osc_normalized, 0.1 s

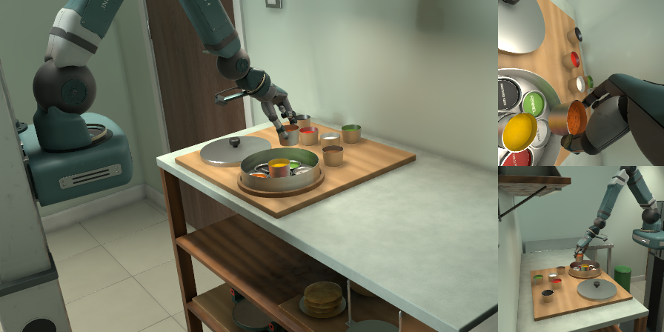R 569 71 138, 27 -33 -90, 79 62 0, 30, tips 15 16 124, 15 77 125, 6 45 63. Camera -67 -1126 606, 37 85 -38, 90 -43 -10

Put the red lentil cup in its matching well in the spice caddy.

[-0.139, 0.019, -0.014, 0.002, -0.005, 0.026, 0.69, 0.000, 0.000, 0.000, 0.000, 0.000, 0.000, 0.000, 0.000, 0.000]
